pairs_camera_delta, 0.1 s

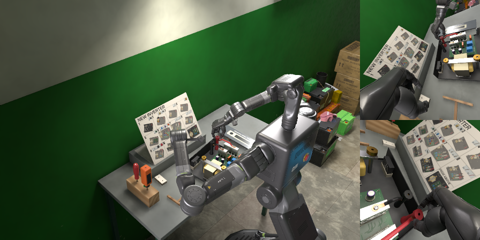R 231 104 2052, 0 82 57, -100 -5 7, 10, tips 14 29 124, 15 64 125, 7 45 63, -10 42 56, -22 41 51. L 11 174 1671, 1 82 58, 0 58 -82, 19, tips 15 -23 124, 15 -71 125, 6 -43 74, -10 -40 66, -22 -39 59. Base. Camera 1375, -1 -82 -57

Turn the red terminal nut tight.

R: position x=+1 y=+0 z=+0 rotation rx=+0.4 ry=+1.0 rz=+0.3 grip=-10 thumb thumb_x=+4 thumb_y=+14 thumb_z=-4 index index_x=+2 index_y=-15 index_z=-5 middle middle_x=+0 middle_y=+0 middle_z=+0 ring ring_x=+0 ring_y=+1 ring_z=-1 little little_x=+1 little_y=-1 little_z=+0 | L: position x=+0 y=+0 z=+0 grip=+1 thumb thumb_x=+0 thumb_y=+0 thumb_z=+0 index index_x=+0 index_y=+0 index_z=+0 middle middle_x=+0 middle_y=-1 middle_z=+0 ring ring_x=+0 ring_y=+0 ring_z=+0 little little_x=+0 little_y=+0 little_z=+1 | base forward=+0 left=+0 turn_left=+0.0
